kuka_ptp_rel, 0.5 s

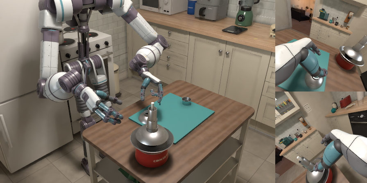R joints 23 20 10 107 36 -56 58, 760 -326 297, 55 70 -46, 78 -62 0, 100, tips 21 -3 153, 30 118 155, 6 118 155. L joints 34 37 -58 120 -8 -66 124, 611 11 146, 44 -61 -66, -81 -59 0, 47, tips 22 -12 153, 21 -104 155, 9 -54 92. Torso joints 562. Base. Camera 1543 -893 929, -66 57 -49, 66 75 -1

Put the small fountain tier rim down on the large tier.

R: PTP_REL {A1 0.16, A2 0.04, A3 0.01, A4 -0.03, A5 0.05, A6 -0.02, A7 0.01}
R: GRIP(99.7)
L: PTP_REL {A1 -6.07, A2 2.47, A3 -1.04, A4 0.25, A5 -7.29, A6 2.49, A7 4.48}
